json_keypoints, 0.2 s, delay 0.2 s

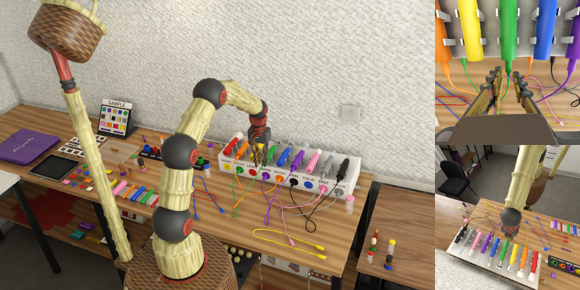R 690 -15 149, 2 0 -100, 4 -100 0, 22. Base. Camera -702 -671 1319, 70 44 -57, 46 -88 -11
{"arm": {"points": [687.7, -14.8, 269.2, 688.8, 6.1, 149.1, 690.5, -36.3, 149.3]}, "base": [0.0, 0.0, 0.000]}

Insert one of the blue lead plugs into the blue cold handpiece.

{"arm": {"points": [617.5, 21.2, 285.3, 625.9, 40.6, 165.3, 611.6, 0.7, 165.3]}, "base": [0.0, -0.1, 0.000]}
